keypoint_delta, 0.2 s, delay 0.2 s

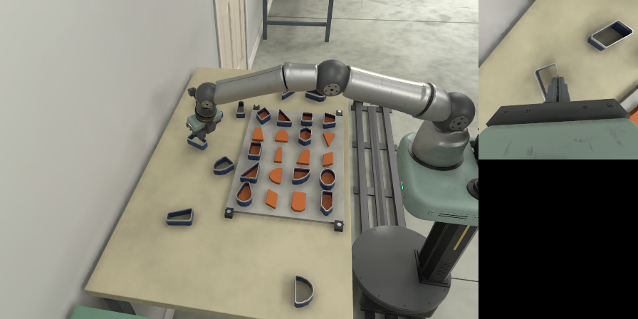R -175 868 1035, -22 94 27, 78 0 63, 1. Base. Camera 915, -3 69 72, 100 5 0

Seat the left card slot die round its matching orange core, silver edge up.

R546466499492501486479501486 B500500500
